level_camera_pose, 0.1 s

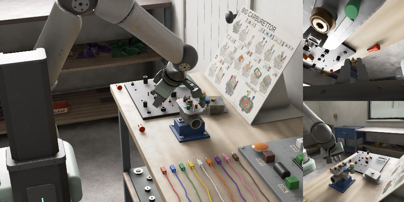R -2 707 1435, -35 83 44, -52 22 -82, 13. Camera 1649, -2 44 90, 100 3 0
R499677609465583544448522418013

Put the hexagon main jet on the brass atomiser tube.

R503674607460573555439524424009
